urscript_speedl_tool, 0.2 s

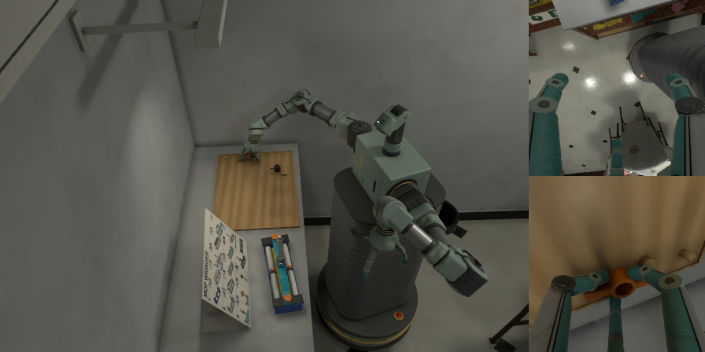R -172 1593 1744, -23 95 21, -70 -31 65, 34, tips 0 -22 144, 25 12 145, -23 10 146. L 312 1220 813, 0 100 0, -30 0 95, 142, tips 0 82 147, 71 -41 147, -71 -41 147. Base. Camera 1624, -4 71 71, 100 6 0

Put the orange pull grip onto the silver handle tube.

speedl(in_tool([0.002, 0.008, -0.025, 0.00, 0.00, 0.00]), a=5) # right
rq_move(221) # right
set_thumb([0.000, 0.000, 0.000]) # right
set_index([0.000, 0.000, 0.000]) # right
set_middle([0.000, 0.000, 0.000]) # right
speedl(in_tool([0.000, 0.000, 0.000, 0.00, 0.00, 0.00]), a=5) # left
rq_move(0) # left
set_thumb([0.000, 0.000, 0.000]) # left
set_index([0.000, 0.000, 0.000]) # left
set_middle([0.000, 0.000, 0.000]) # left
set_base([0.000, 0.000, 0.00])
